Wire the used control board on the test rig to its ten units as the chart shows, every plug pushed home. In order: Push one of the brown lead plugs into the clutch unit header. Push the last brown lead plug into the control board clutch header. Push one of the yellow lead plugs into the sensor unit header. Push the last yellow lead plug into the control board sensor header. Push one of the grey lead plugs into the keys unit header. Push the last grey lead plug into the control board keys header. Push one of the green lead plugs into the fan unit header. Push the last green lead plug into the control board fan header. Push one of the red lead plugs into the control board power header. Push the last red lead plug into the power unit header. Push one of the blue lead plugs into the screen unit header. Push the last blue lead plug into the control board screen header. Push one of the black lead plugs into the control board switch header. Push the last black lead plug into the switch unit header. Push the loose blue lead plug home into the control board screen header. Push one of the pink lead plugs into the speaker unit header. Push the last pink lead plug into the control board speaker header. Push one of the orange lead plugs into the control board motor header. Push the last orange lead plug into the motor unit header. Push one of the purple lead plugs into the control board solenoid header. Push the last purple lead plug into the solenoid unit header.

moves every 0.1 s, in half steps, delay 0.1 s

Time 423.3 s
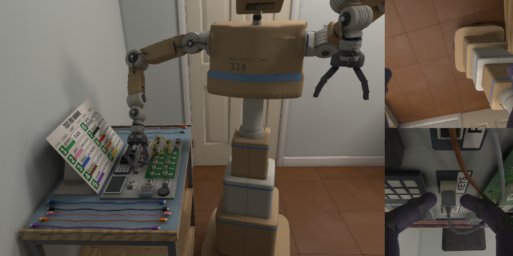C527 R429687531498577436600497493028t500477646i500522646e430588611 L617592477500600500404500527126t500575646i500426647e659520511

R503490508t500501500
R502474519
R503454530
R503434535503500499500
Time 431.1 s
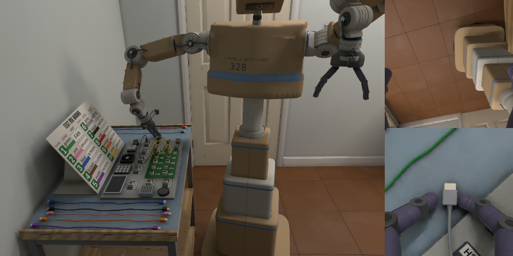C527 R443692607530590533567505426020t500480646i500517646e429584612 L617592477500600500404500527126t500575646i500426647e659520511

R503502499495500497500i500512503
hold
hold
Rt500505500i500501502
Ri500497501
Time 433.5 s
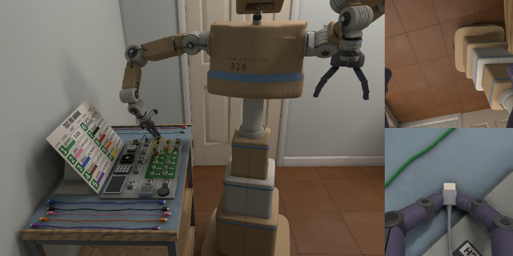C527 R443692607532590530567501426009t500488646i500513646e430584615 L617592477500600500404500527126t500575646i500426647e659520511

R504486524
R505466536498496499500t500529483i500459472
R507438537498488499500t500524488i500466480
R507412526500480500500t500518491i500473486
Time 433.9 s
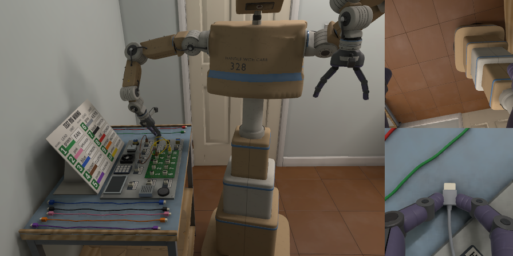C527 R443690611532590530568500426009t500488646i500513646e429579615 L617592477500600500404500527126t500575646i500426647e659520511

R505392503500472500500t500515494i500478490e495380455
R499400470501468498500t500519491i500473486e501408456
R491426436501464498500t500522489i500469482
R483452412498462499500t500525487i500465479e496506471
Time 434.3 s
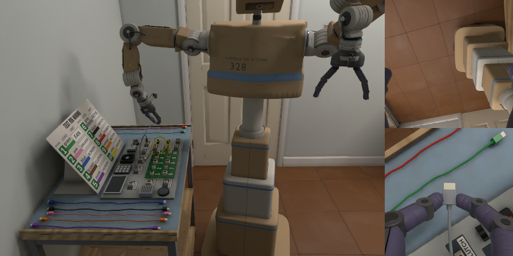C527 R443668610524590536582501443010t500487646i500513646e428555606 L617592477500600500404500527126t500575646i500426647e659520511

R478474396487460505500t500528484i500461475e496510462
R475490388475456510500t500531482i500458471e498500459
R478496387463458513500t500532481i500457469
R481496388454464511500t500531481
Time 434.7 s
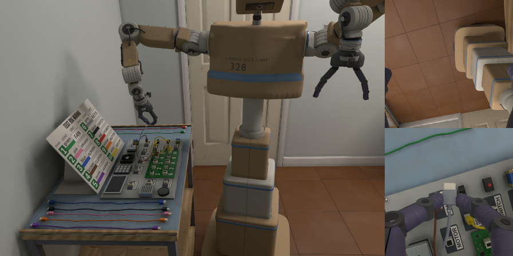C527 R438664590512594532594500466009t500488646i500513646e427556600 L617592477500600500404500527126t500575646i500426647e659520511

R493494392448470510500
R508496402445474509500
R527498404440482509500
R543500403437490507500
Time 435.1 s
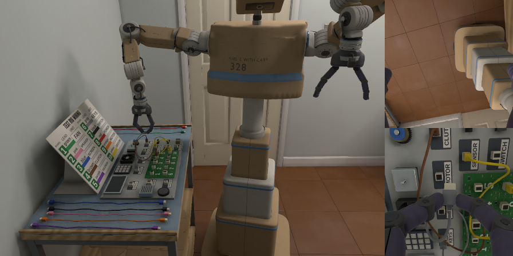C527 R436664567500600500599500489009t500488646i500513646e427556605 L617592477500600500404500527126t500575646i500426647e659520511

R553500406437496505500
R558500404436500504500
R560500400434500503500
R559502402437502502500
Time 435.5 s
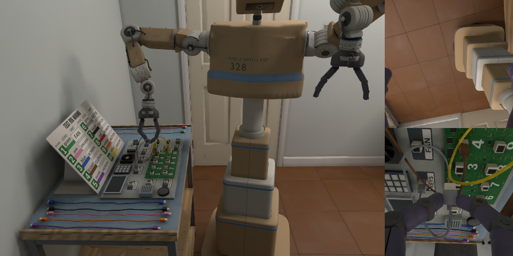C527 R445665545497591458600500495009t500488646i500513646e428562611 L617592477500600500404500527126t500575646i500426647e659520511

R555512411445502504500
R553528419452502503500
R542544445463502502500
R534554467472500502500
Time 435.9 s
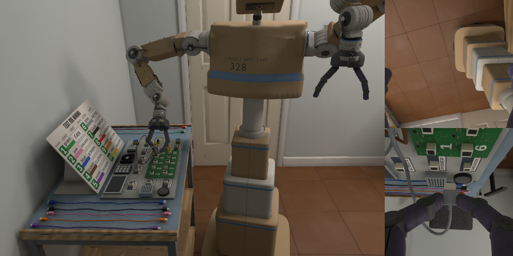C527 R456667525496568427600500494009t500488646i500513646e431589616 L617592477500600500404500527126t500575646i500426647e659520511

R523550485483500503500
R516542494
R510524498t500528484i500459472
R506508501t500523488i500465479
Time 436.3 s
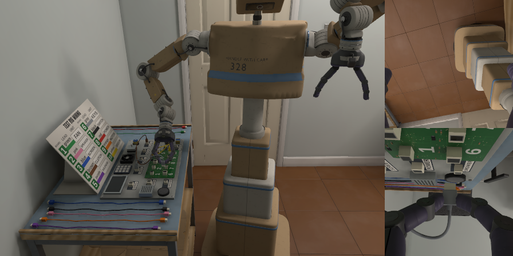C527 R461677520495558419600501494009t500488646i500513646e440606619 L617592477500600500404500527126t500575646i500426647e659520511

Rt500517492i500473486
Rt500515494i500477489
hold
R501498503498500499500
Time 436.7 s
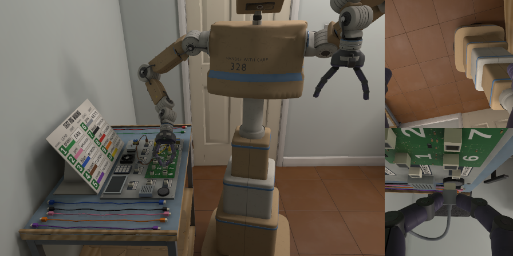C527 R462678520495558418600501494010t500487646i500513646e441608619 L617592477500600500404500527126t500575646i500426647e659520511

R501502503
R501506503498500499500
R501510503498498499500
R501510503496498498500
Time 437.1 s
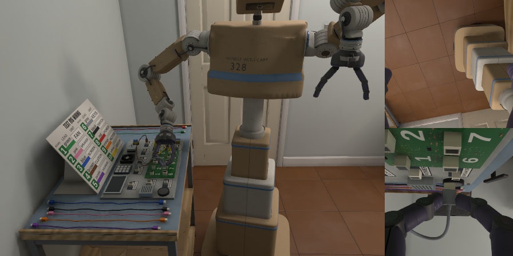C527 R462679520495557418600500494010t500487647i500513646e442608619 L617592477500600500404500527126t500575646i500426647e659520511

R501510503
R503508504t500517492
R501508503
R502508501
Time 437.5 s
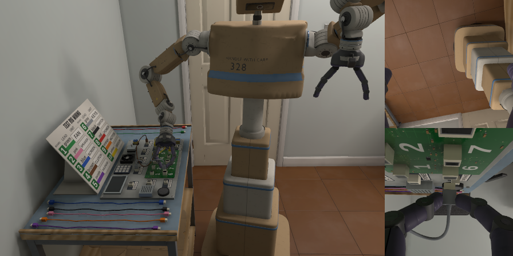C527 R462682520496556417600499495010t500487646i500513646e443610619 L617592477500600500404500527126t500575646i500426647e659520511

R503508499
R502508501
R502510501
R502512501t500520490i500473486
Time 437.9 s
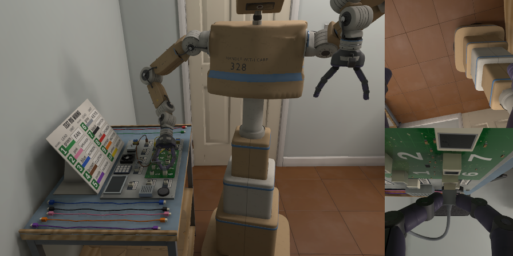C527 R462684520496556417600499495010t500487646i500513646e444611619 L617592477500600500404500527126t500575646i500426647e659520511

R502516501t500523488i500469483
R502518501t500525486i500465479
R501520503t500528484i500461476
R502516501t500530482i500458472
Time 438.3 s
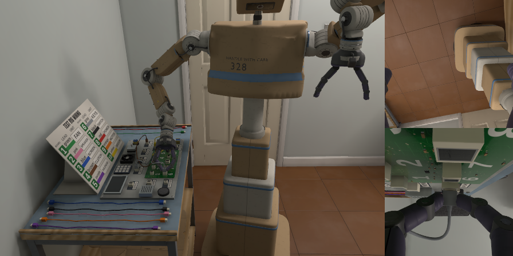C527 R462685520496555417600499495009t500488646i500514646e445613618 L617592477500600500404500527126t500575646i500426647e659520511

R502516501t500531481i500457470
R502512501
R501508503
R501504503
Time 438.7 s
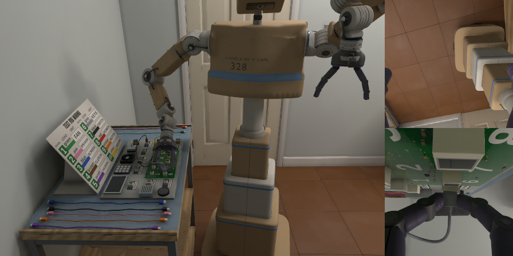C527 R462686520496555416600499495009t500488645i500513646e445613618 L617592478500600500404500527126t500575646i500426647e659520511

R501500503
R503498504
hold
hold
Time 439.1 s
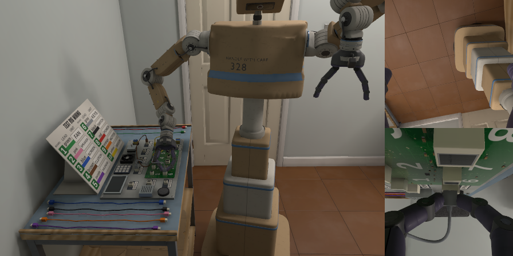C527 R462685520496556417600499495009t500488645i500514646e445612618 L617592477500600500404500527126t500575646i500426647e659520511

Rt500530482i500458472
Rt500520489i500470483
Rt500502497i500492496
Rt500492500i500506500
Rt500491501i500507501
Rt500492501i500508501
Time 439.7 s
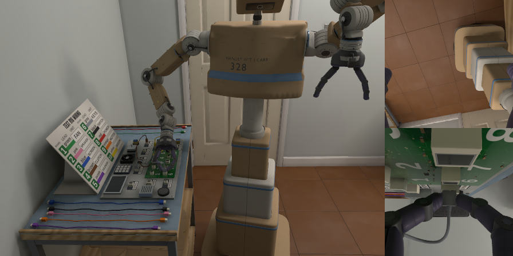C527 R462686520496556417600499495013t500485645i500514646e445612618 L617592477500600500404500527126t500575646i500426647e659520511

Rt500497501i500504501
Ri500501500
R501492507t500501500
R501482521t500501500
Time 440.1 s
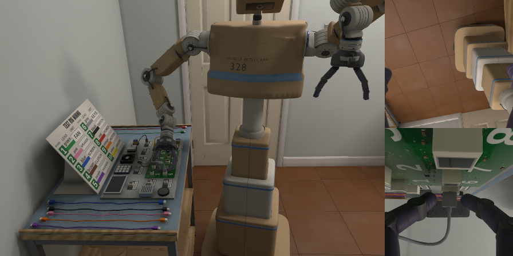C527 R462686520496556417600499495026t500479646i500521647e445612619 L617592477500600500404500527126t500575646i500426647e659520511

R501468534
R501448543498498499500
R500428540498494499500
R497402530499488502500
